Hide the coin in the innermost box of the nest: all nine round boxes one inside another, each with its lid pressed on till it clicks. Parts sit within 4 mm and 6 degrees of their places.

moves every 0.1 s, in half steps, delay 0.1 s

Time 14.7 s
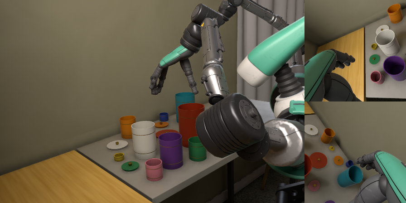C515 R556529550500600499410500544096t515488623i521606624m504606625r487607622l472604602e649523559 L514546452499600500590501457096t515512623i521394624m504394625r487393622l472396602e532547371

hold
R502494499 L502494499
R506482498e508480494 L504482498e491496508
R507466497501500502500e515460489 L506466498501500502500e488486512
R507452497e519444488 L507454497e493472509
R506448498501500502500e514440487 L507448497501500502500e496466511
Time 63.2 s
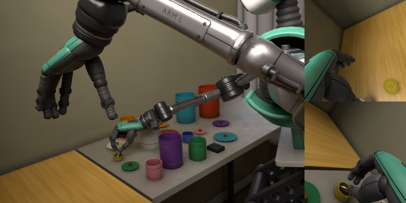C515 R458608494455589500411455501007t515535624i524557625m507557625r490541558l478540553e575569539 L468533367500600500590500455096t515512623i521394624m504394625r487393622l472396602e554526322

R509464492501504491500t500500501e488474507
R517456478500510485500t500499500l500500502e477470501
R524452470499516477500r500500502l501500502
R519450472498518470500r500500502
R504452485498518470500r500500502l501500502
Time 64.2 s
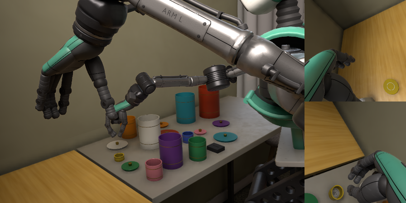C515 R457596493495600502404495526008t515535624i524558625m507558625r490540566l478539559e558556529 L468533367500600500590500455096t515512623i521394624m504394625r487393622l472396602e554526322

R489538509497508488500
R497524503
R500508500500502500500
hold
R501498502500500500500
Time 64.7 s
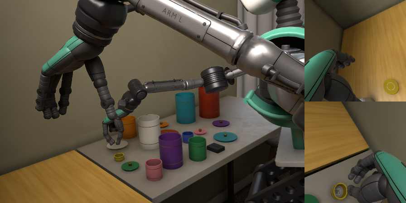C515 R456602494500600500405500530008t515535624i524558625m507558625r490540566l478539559e556557525 L468533367500600500590500455096t515512623i521394624m504394625r487393622l472396602e554526322

hold
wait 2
Rt500495501i500507502m499497498
Rt500481503i499522504m498487485
Rt500465501i495536501m499483466
Rt500461498i492537496m501491458
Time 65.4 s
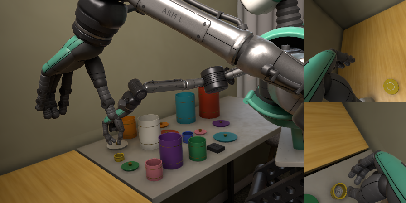C515 R456602494500600500405500530024t515522627i524575629m504548614r490540566l478539559e556556526 L468533367500600500590500455096t515512623i521394624m504394625r487393622l472396602e554526322

Rt500472496i493524495m501500468
hold
hold
hold
R501488502500502500500t500506501i499498501
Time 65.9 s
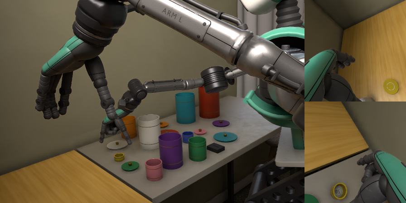C515 R456602494500600500405500530071t515488623i516605624m506544575r490540566l478539559e556556526 L468533367500600500590500455096t515512623i521394624m504394625r487393622l472396602e554526322

R501474508500504500500t500512501i499492501
R505462526500512500500t500514500i499489501e501480517
R508456549501518502500t500512495i500487498e507478525
R510454570501524502500t500511489i500487491e511480530
R511452582501528502500t501512484i501487484e513480531
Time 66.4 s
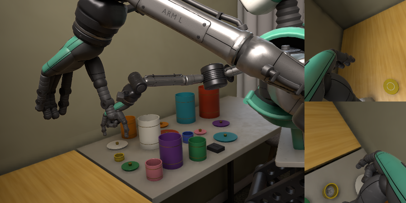C515 R457593501499600500408499539046t515506621i515589624m506544575r490540566l478539559e558552530 L468533367500600500590500455096t515512623i521394624m504394625r487393622l472396602e554526322

R515460587501528502500t501510488i501489486e516482532
R516464589501528502500t501511493i501490492
R521474591501526502500t501510498i501490498
R527484593500524500500t501505499i501495500
R531498593502522499500i500496500
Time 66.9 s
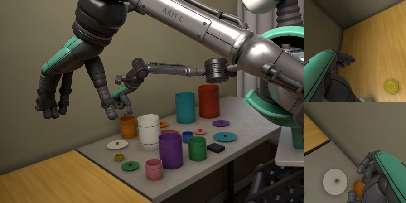C515 R462584525498600501421497561019t517523607i517570608m506544575r490540566l478539559e563549539 L468533367500600500590500455096t515512623i521394624m504394625r487393622l472396602e554526322

R535508592502518499500i500498500
R536518589501514502500e541504541
R537524586501512502500t499499500i500498500
R538534584502512499500t500502499i501496498m500500498r500500499l501500499
R537542578502510499500t500501500i500499500m500499500r500499500l501500500
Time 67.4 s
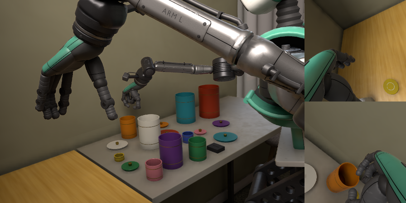C515 R471588549497600502431496572017t517523606i517567608m506544574r490540566l478539559e574551549 L468533367500600500590500455096t515512623i521394624m504394625r487393622l472396602e554526322

R534556568500508500500t500503499i500498499m500500499r500500499
R526568556500506500500t500501500i499502500m500500501r500500501
R517578540500504500500i500502500
R511578526501504502500
R506562513e507516497
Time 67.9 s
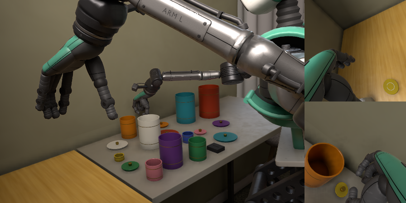C515 R478606565498600503436497576014t517526606i517568607m506543574r490540566l479539559e581558551 L468533367500600500590500455096t515512623i521394624m504394625r487393622l472396602e554526322

R502540506
R500518500
hold
hold
hold
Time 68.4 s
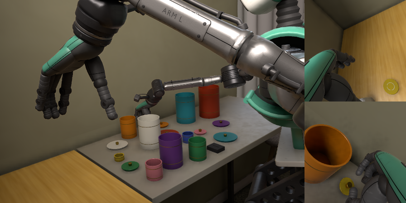C515 R479613566497600503436496577015t517526606i517568607m506543574r490540566l479539559e582559551 L468533367500600500590500455096t515512623i521394624m504394625r487393622l472396602e554526322

R502516499t500504500i500496500
R502532499
R502534499499500498500t500504500i500495500
R500524500i501495500
R501516502t501502500i501495500
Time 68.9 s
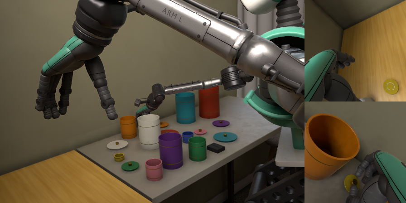C515 R479620565498600503436497577007t517530606i518562608m506543574r490540566l479539559e581561549 L468533367500600500590500455096t515512623i521394624m504394625r487393622l472396602e554526322

R501508502t501502500i501495500
R500504500t500503500i500495500
R500504500i500495500
Rt500499500i500499499r500500499
Rt501503499i501497498m500500498r500500498l500500499
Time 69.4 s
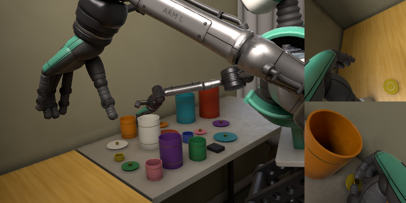C515 R479620566498600503436496577003t517532606i519557607m506543574r490540566l479539559e581562549 L468533367500600500590500455096t515512623i521394624m504394625r487393622l472396602e554526322

R502502499t501506498i501495497m500500497r500500497l500500497
R502496499t501506498i501494497m500500497r500500497l501500497
R502482499500496500500t501507498i501492497m500500497r500500497
R504464494500492500500m500500497r500500497l501501497
R510440483500486500500t500507497m500500497r500500497
R514422468500482500500t500505498i501495498m500500497r500500497l500500498e524472527
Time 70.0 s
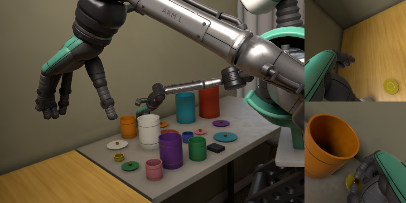C515 R479616565498600503433497574002t518534606i518557608m506544569r490540561l479540555e584560552 L468533367500600500590499455096t515512623i521394624m504394625r487393622l472396602e554526322

R517412458500478500500t500504498m500500497r500501497l500500498e524468527
R514412451500476500500i501494497m500500497e518470523
R501418441500474500500t501506497m500500497r500501498l500501498
R484428431499474498500i502493496m500501498
R464442422499476498500i501494496m500501498r499501499l500501499
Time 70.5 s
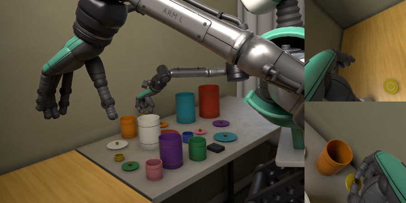C515 R481593552497600503419496558002t518534606i518557608m506544564r490541557l479540552e586553556 L468533367500600500590500455096t515512623i521394624m504394625r487393622l472396602e554527322

R452456418500478500500t500503499i500496498l500501499
R445470417500478500500t500502499m500501500r500502500l500501500
R442482416498478501500m500500501r500501500l500500501
R447498412498478501500i501496498m500500502e446492460
R453514411500476500500r500500501
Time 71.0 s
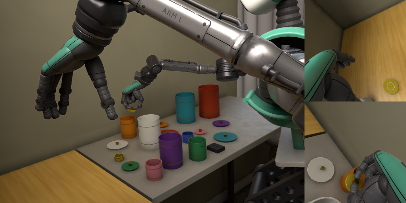C515 R468585530497600501409496540002t518534606i518557608m506545564r490542557l478541552e571551546 L468533367500600500590500455096t515512623i521394624m504394625r487393622l472396602e554526322

R462530412501472502500t500504498i501495497
R471544412500470500500m500500499r500500499
R480556417500472500500t500505497i501494497l500501499
R486564421499472503500t500506497i501493497r500501498
R490570430499474503500t500507497i501492496m500500499
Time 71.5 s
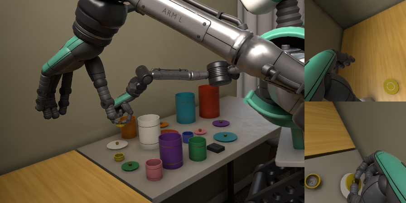C515 R459595506497600501401497516002t518534606i518557608m506545564r490542557l478542552e563556536 L468533367500600500590500455096t515512623i521394624m504394625r487393622l472396602e554526322

R492566440500478500500
R495554459500486500500e493514479
R497538477498492501500t501506497i502493496
R499520492t501507497
Rt501504498i501495497
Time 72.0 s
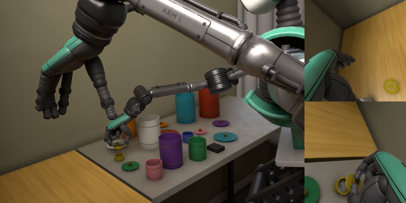C515 R458610494497600500400497501002t517534606i519557608m506545563r490543556l478542551e561560531 L468533367500600500590500455096t515512623i521394624m504394625r487393622l472396602e554526322

R500498500501500502500t500502499i500496498
Rm500500501r500499501l501499501
hold
R501502502t500503498
R502512499498500496500t500504497i501495497
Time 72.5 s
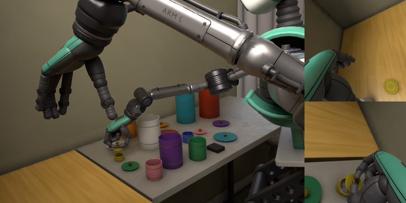C515 R458610494496600500400496500002t518534606i519557608m506545564r490542557l478541552e561560531 L468533367500600500590500455096t515512623i521394624m504394625r487393622l472396602e554526322

R504522498497500493500t500504498r499501499l500501499
R501522497m500500499
R500520500
R500518500
R500520500
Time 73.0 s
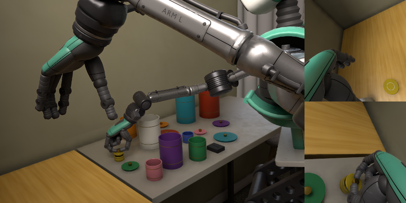C515 R458615494499600499400499500002t518534606i519557608m506545563r490543556l478542551e561562529 L468533367500600500590500455096t515512623i521394624m504394625r487393622l472396602e554526322

R500522500
R502526499i501494498
R503526501t501505498i501493498
Rt501507497i501492497
Rt501508497i501491496
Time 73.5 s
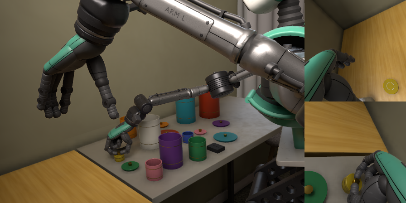C515 R458617494498600498400498500002t518534605i519557607m506545563r489543556l478542551e561562528 L469533367500600500589500455096t515512623i521394624m504394625r487393622l472396602e554526322

R503524501i501490496
R503522501t501510496i502489495
R503512501
R503500501
R503488501
